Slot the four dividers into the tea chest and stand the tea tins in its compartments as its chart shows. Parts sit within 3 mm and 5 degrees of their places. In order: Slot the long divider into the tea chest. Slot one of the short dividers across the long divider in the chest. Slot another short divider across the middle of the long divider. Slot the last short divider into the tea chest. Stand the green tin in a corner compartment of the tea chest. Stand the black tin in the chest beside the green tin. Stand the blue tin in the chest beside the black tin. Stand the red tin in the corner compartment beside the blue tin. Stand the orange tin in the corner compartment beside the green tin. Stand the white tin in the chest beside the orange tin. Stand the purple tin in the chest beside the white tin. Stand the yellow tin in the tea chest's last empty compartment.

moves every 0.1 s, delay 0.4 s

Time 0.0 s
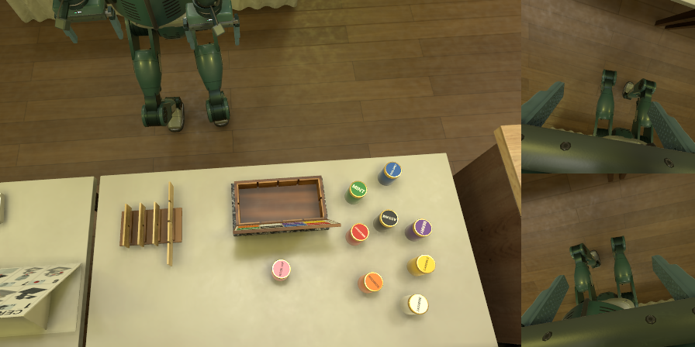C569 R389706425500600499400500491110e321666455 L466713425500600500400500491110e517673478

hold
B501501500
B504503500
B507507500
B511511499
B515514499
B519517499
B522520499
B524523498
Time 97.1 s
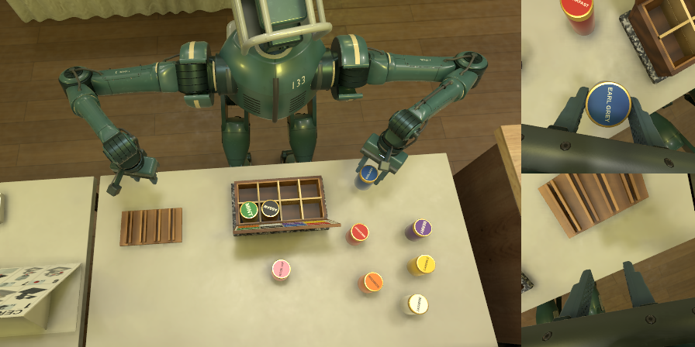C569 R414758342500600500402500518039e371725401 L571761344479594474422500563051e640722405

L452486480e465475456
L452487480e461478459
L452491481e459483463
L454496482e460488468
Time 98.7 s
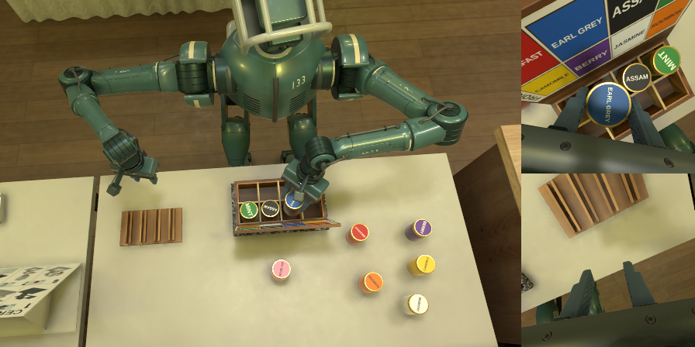C569 R414758342500600500402500518039e371724401 L518754324478594474422499563051e604698353

L500523500e499508496
L500523500e499506497
L500520500e500507497
L500516500
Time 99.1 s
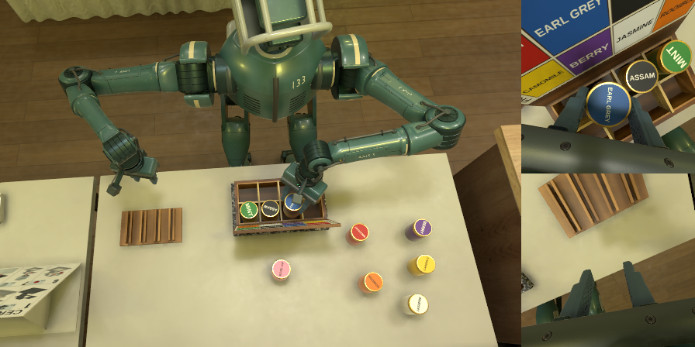C569 R414758342500600500402500518039e371724401 L518761324479594474422500563051e603701352

L500509500
hold
hold
L500500500500500500510
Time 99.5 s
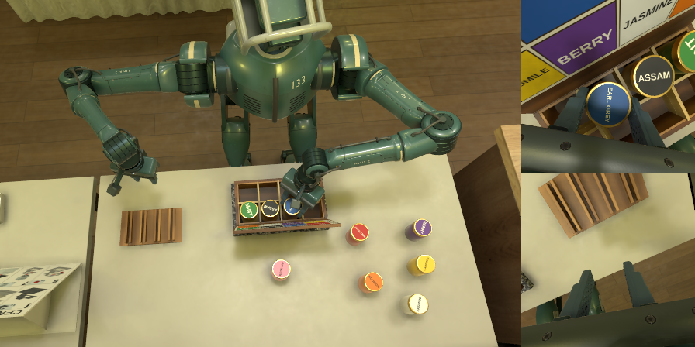C569 R414758342500600500402500518039e371725401 L518771324479594474422500563051e603704350

hold
hold
hold
L500498500
L500485500
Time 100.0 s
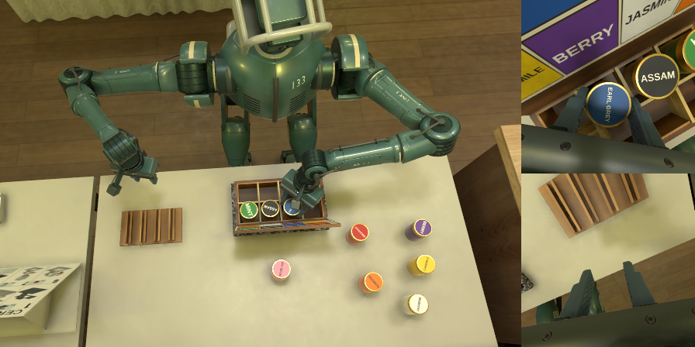C569 R414758342500600500402500518039e371725401 L518772324479594474422500563054e603706350

L504472501500500500507
L520472503
L537480505500500500511
L547490505e540505534
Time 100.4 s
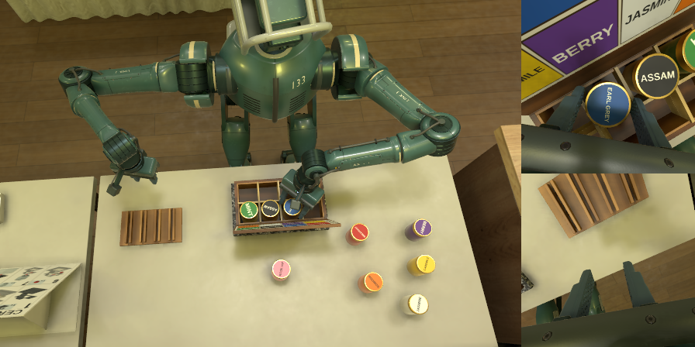C569 R414758342500600500402500518039e371725401 L518772324479594474422500563061e603705350

L551499505500500500503e540511538
L551503501e537515539
L550504496e530516537
L547504485e521514529
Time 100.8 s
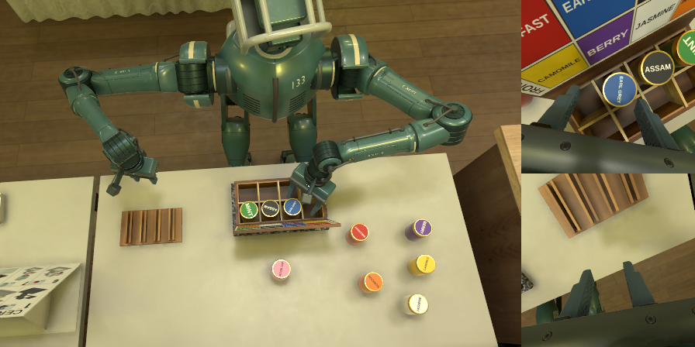C569 R414758342500600500402500518039e371725401 L527761325479594474422500563075e611703357

L542505475e512510518
L534508466
L526510462
L517516470
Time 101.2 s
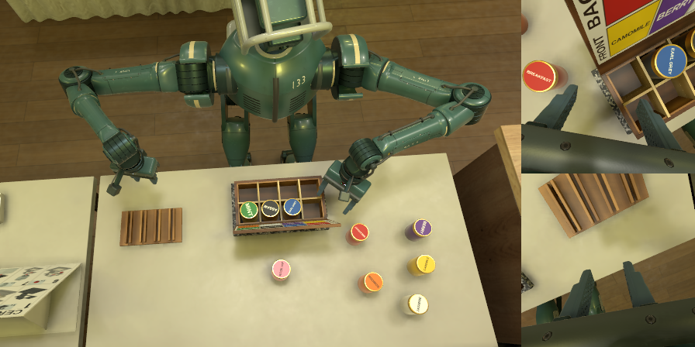C569 R414758342500600500402500518039e371725401 L549761325478594474422500563078e628709374

L509519482
L504513492
hold
hold
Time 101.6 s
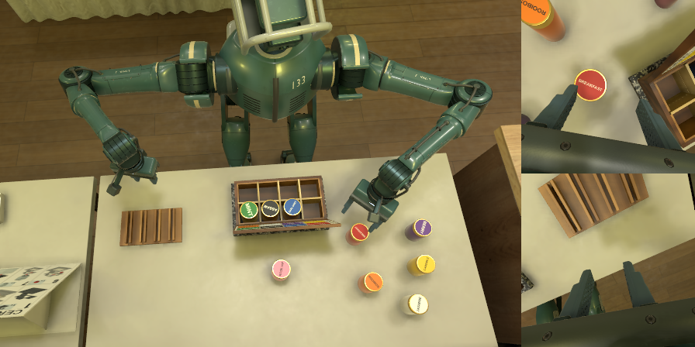C569 R414758342500600500402500518039e371725401 L564765311478594474422499563078e630713377

hold
L499509500500500500497
L498518501500500500490
L498520501
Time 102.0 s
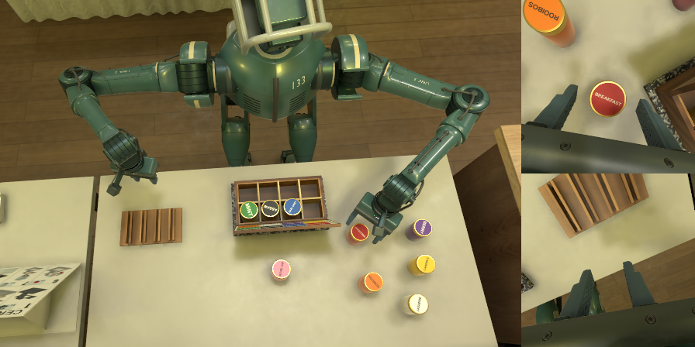C569 R414758342500600500402500518039e371725401 L567770306479594474422500563078e630715375

L499516500
L500510500
hold
hold
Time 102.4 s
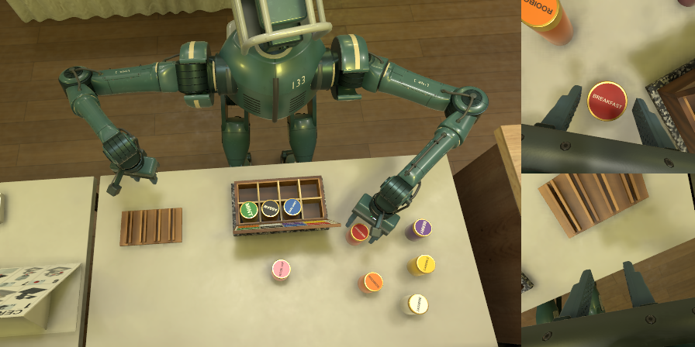C569 R414758342500600500402500518039e371725401 L566775306479594474422500563068e630716375

L500500500499500500477
hold
hold
hold
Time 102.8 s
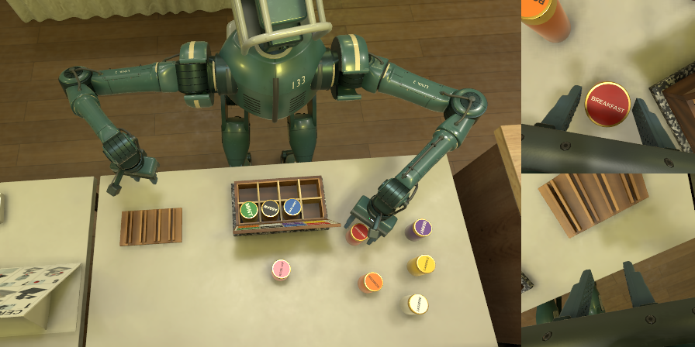C569 R414758342500600500402500518039e371725401 L566779306479594474422500563068e630718374

hold
hold
L498485503500500500492
L496470508e501488505
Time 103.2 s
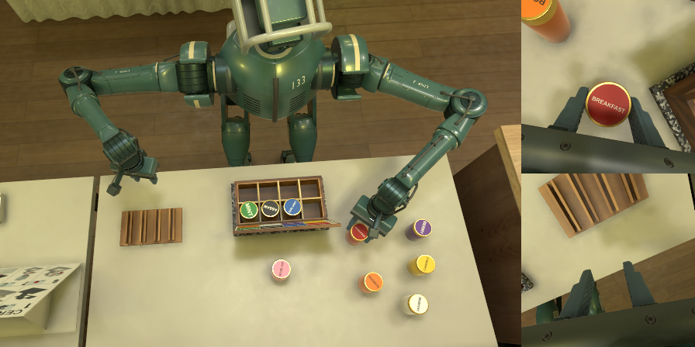C569 R414758342500600500402500518039e371725401 L566779306479594473422500563051e630718375

L489465519e502485508
L482467531501500500500e503486510
L476470536
L472472534
L465473525
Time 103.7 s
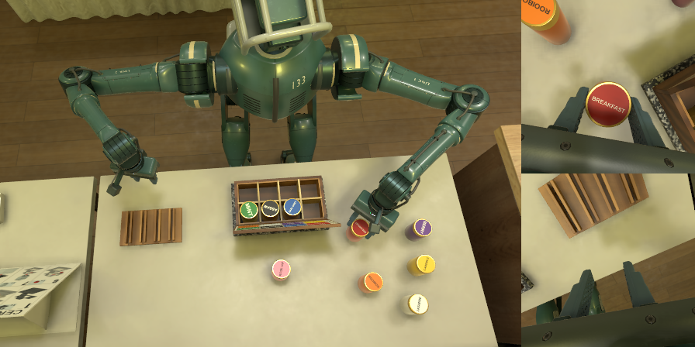C569 R414758342500600500402500518039e371725401 L565770309479594473422501563051e630715376

L459472514
L455476503
L455483496e470477470
L469499495500500501500e479488479
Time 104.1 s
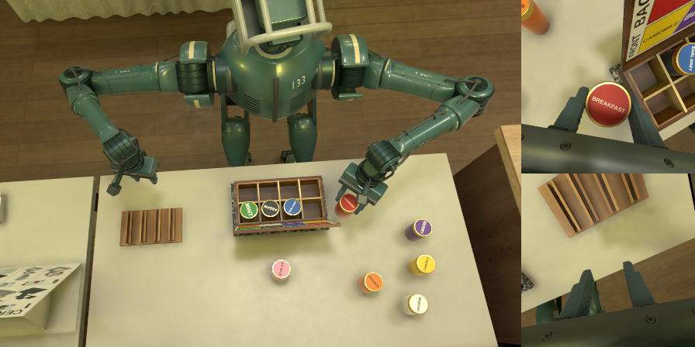C569 R414758342500600500402500518039e371725401 L554757324479594473422500563051e630710378

L486514498e492501489
L496515499e499505496
L500508500
L500502500
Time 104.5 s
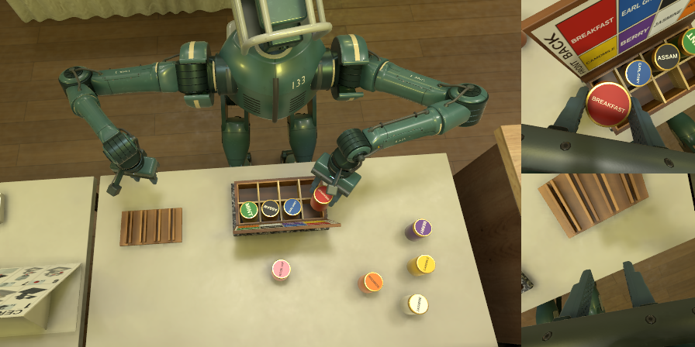C569 R414758342500600500402500518039e371725401 L535748325479594474422500563051e619700366

hold
hold
L500509500
L500518500
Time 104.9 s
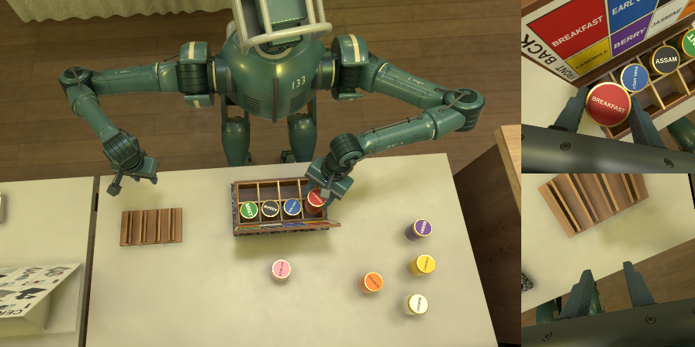C569 R414758342500600500402500518039e371725401 L533753325478594474422500563051e617700364

L501522500500501500500
L501523500
L500523500
L500523500
L500520500e498505496
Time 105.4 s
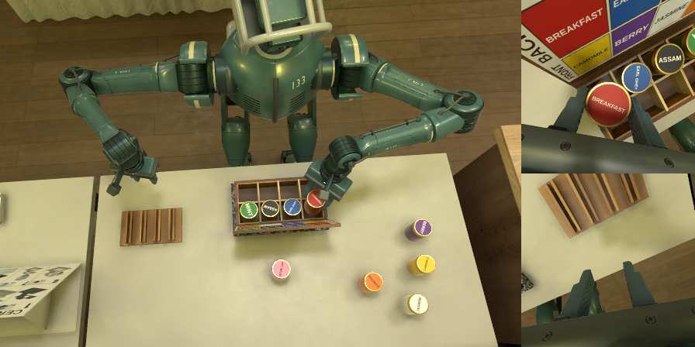C569 R414758342500600500402500518039e371725401 L533757325478594474422500563051e617702363

L500515500
L500509501
hold
hold
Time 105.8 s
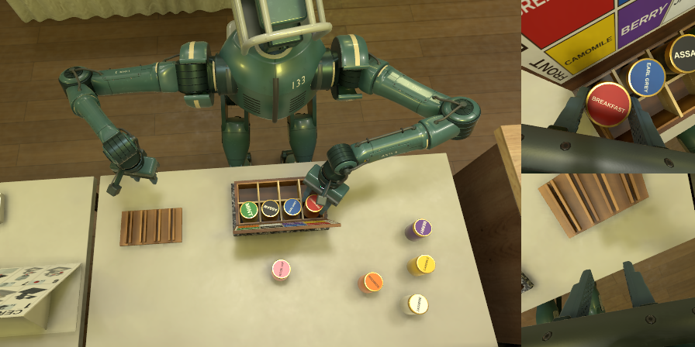C569 R414758342500600500402500518039e371725401 L534768325478594474423499563051e617707361

L500500500500500499510
hold
hold
hold
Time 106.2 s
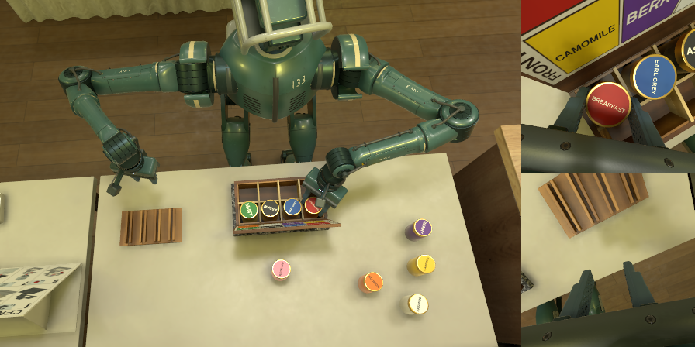C569 R414758342500600500402500518039e371724401 L533772325478594474423499564051e617708360

L501497500
L501484500
L505471498500500500508
L522472493
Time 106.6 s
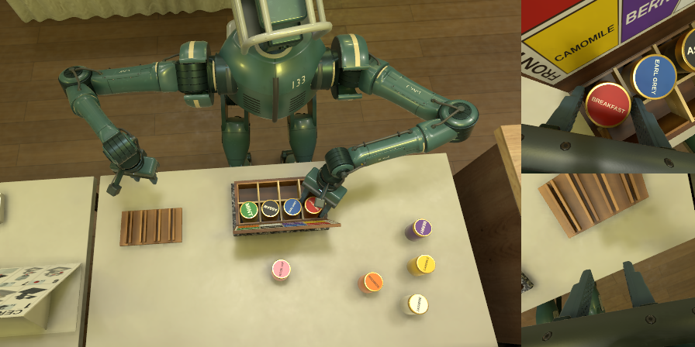C569 R414758342500600500402500518039e371724401 L533772325479594474423500564061e616708360

L539481487500499500509
L545492484500495501500
L543499483500490500504e517506523
L537503481500485500500
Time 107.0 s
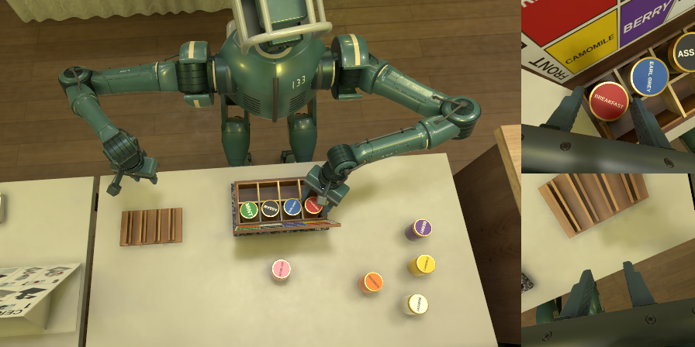C569 R414758342500600500402500518039e371724401 L534765324479594474423500564065e617705362

L531502479500482500500
L526503476500481499500
L522503474500481499500
L518502471500481500500
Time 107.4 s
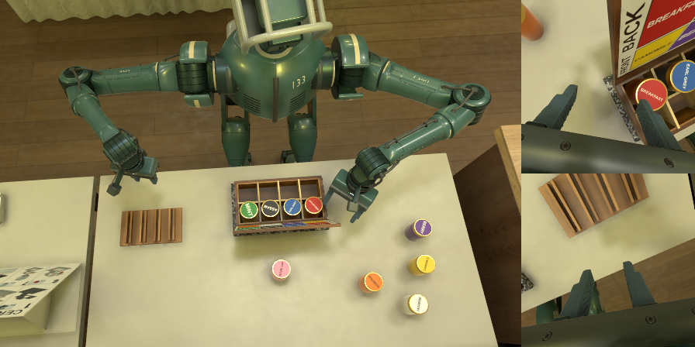C569 R414758342500600500402500518039e371725401 L552761317480594472418500557078e627708373

L515502469500481500500
L512502468499481500500e487494483
L509502467499481500500e484493481
L507501467499482500500
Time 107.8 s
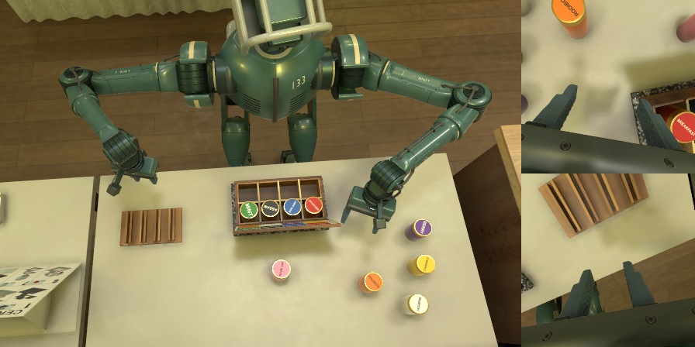C569 R414758342500600500402500518039e371725401 L564762307489594468405500532078e627709373

L507503467500482499500
L507505464500482499500
L506508463499485500500
L504514469499492500500
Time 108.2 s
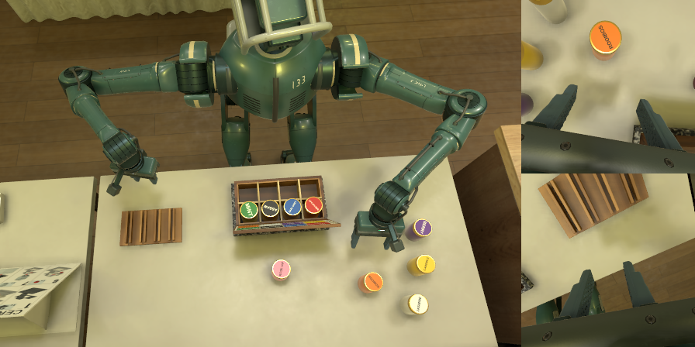C569 R414758342500600500402500518039e371724401 L570763292498594466400499503078e622707366

L503517478
L502511489
L501503496499500500500
hold
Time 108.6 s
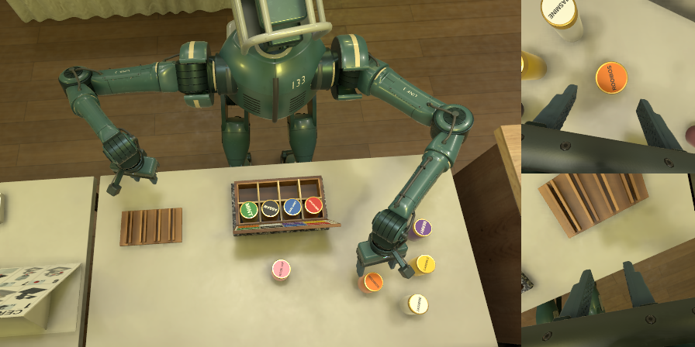C569 R414758342500600500402500518039e371725401 L572765276508594467403500477078e612708356

hold
L500510501500500500497e500500500
L500519501501500500490
L499521500
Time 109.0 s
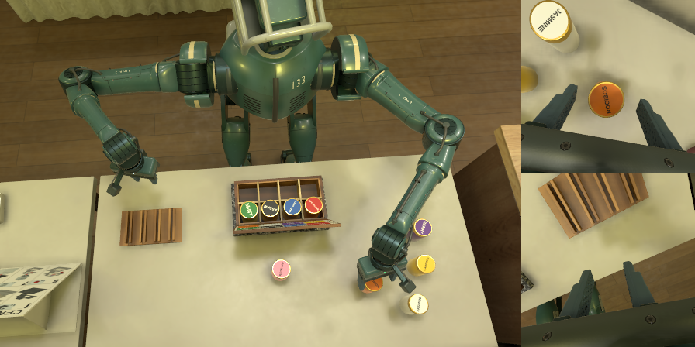C569 R414758342500600500402500518039e371725401 L573770270509594467403500475078e608711352

L500518500
L500511501
hold
hold
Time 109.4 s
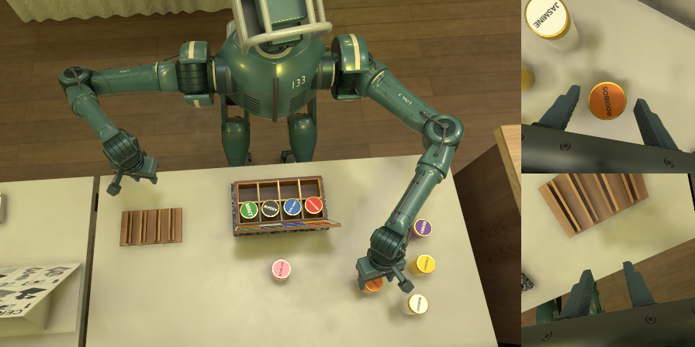C569 R414758342500600500402500518039e371725401 L573774270509594467403500474068e608712352

L500499500500500500477
hold
hold
hold
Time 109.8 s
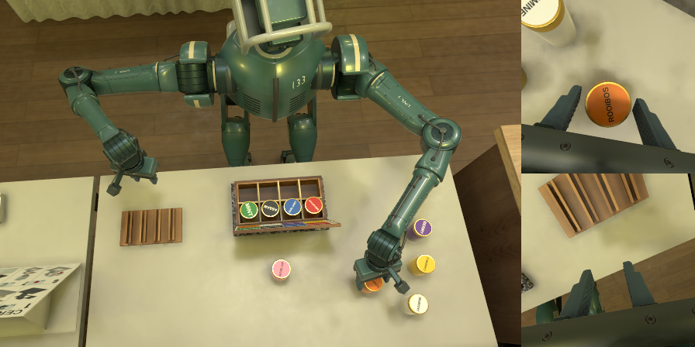C569 R414758342500600500402500518039e371725401 L573779271509594467403500475068e608714351

hold
hold
L500500499499500500492
hold
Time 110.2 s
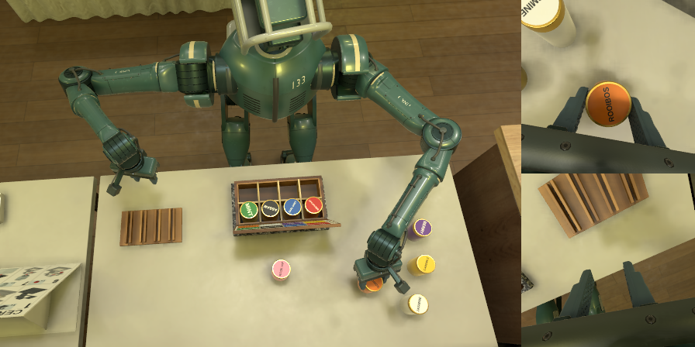C569 R414758342500600500402500518039e371725401 L573779271509594468403500475052e608714351

L500500500500500500500
hold
hold
hold
hold
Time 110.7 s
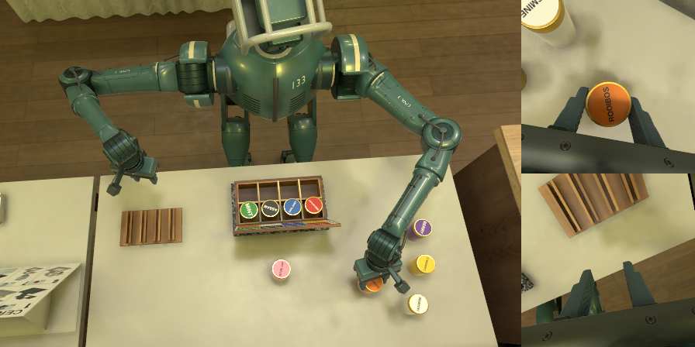C569 R414758342500600500402500518039e371725401 L573779270509594467403500474051e608714351

L500484501
L499467503500499500500
L497455509500497500500e502478507
L495452517500495500500e503474510
L493456527500494500500
L490464537501494500500
L487474544501494500500
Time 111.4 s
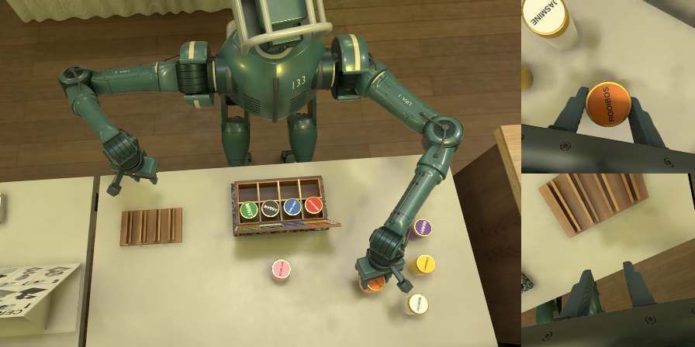C569 R414758342500600500402500518039e371725401 L573772271509594467403500474051e608711352

L485484549500494500500e513487519
L484492551500494501500e511488518
L482496551501493501500
L477498549501493500500
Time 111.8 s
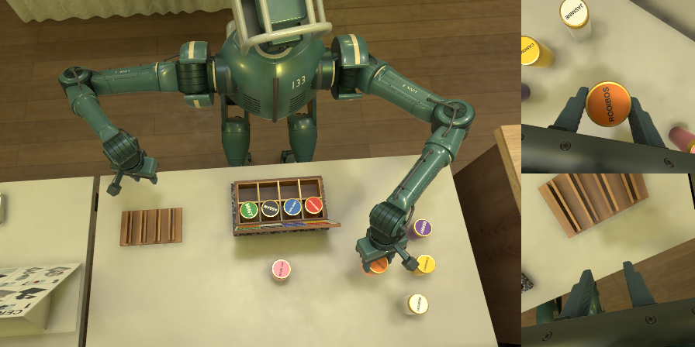C569 R414758342500600500402500518039e371725401 L570753283512594468406500466051e612702358

L471498546501494500500
L464498541501494500500
L458498536501494500500e474481487
L453498529500494500500e465478483
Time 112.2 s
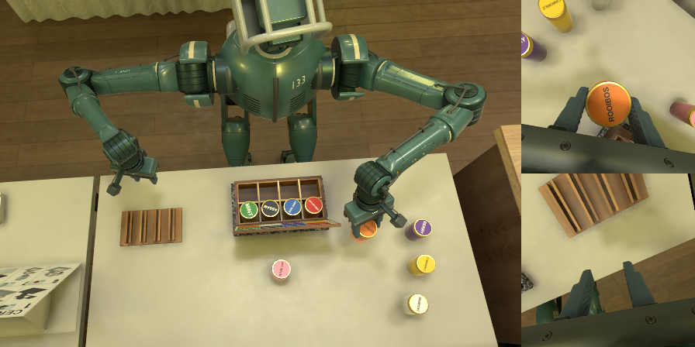C569 R414758342500600500402500518039e371725401 L563748305514594469410500457051e617697366

L450498523500494501500e458480480
L448498517501494501500
L447498512501494501500
L446498510500494500500
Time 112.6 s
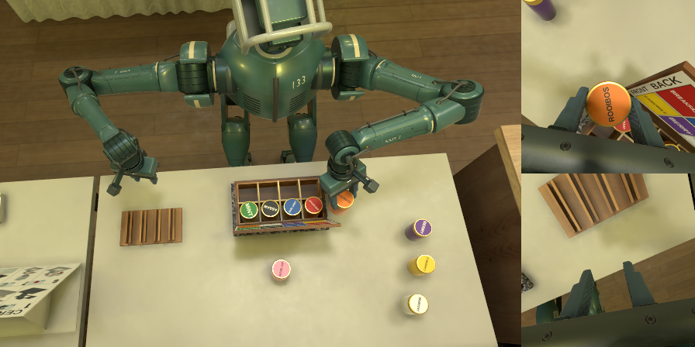C569 R414758342500600500402500518039e371725401 L549747323518594471414500449051e610690363

L446498508500494500500
L446500507500494501500e444493493
L446502507500494501500
L447504507499494500500
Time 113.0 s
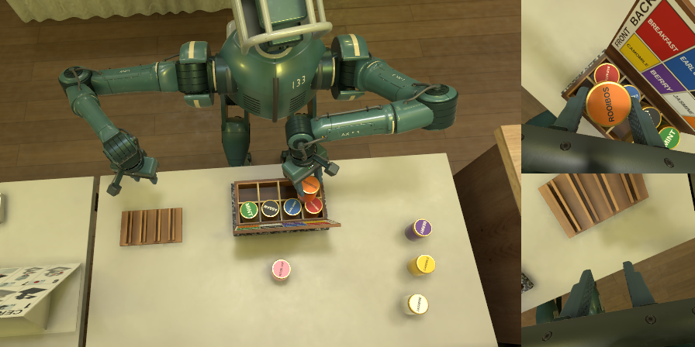C569 R414758342500600500402500518039e371724401 L526746332520594473420501441051e589683354

L451509506500495501500
L466515504500498501500
L483518502
L494514500
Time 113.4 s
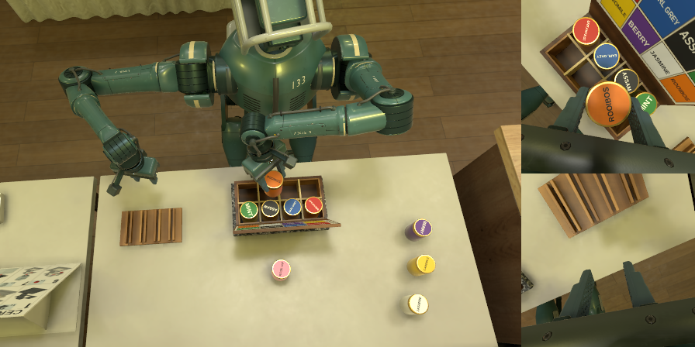C569 R414758342500600500402500518039e371724401 L502746336523594476426501433051e564680351

L499507499
L500502499500500500500
hold
L500500500
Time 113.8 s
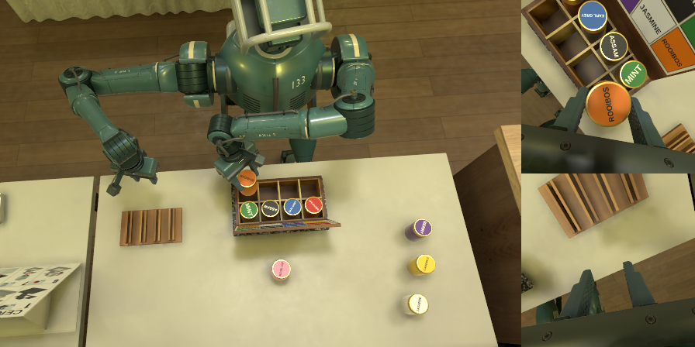C569 R414758342500600500402500518039e371724401 L487752338524594476429501430051e547684350

hold
L501501500
L501509500
L502517499
L501521499e497506497
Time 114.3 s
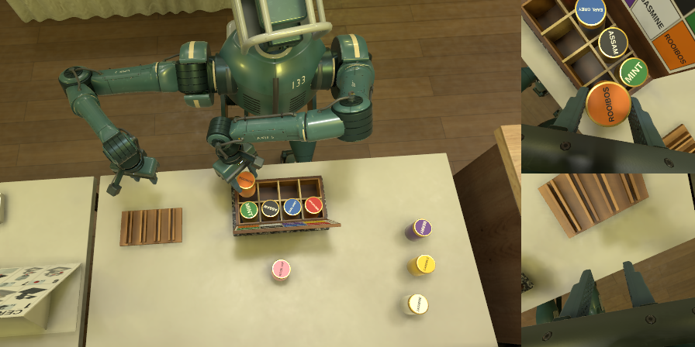C569 R414758342500600500402500518039e371725401 L486753338524594476429500430051e547685350

L500523500
L500524500
L500524500
L500520500
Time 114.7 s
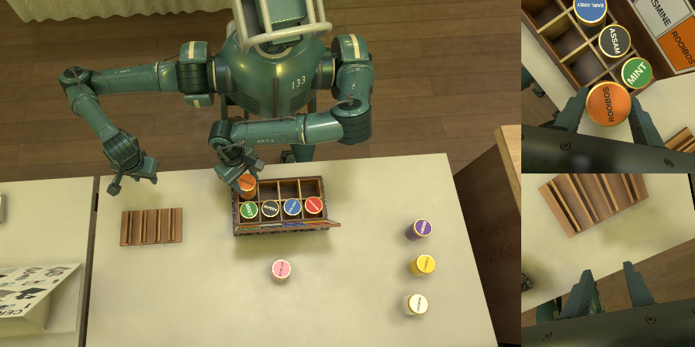C569 R414758342500600500402500518039e371725401 L487759338524594476429500430051e547686349

L500516500
L500509500
hold
hold
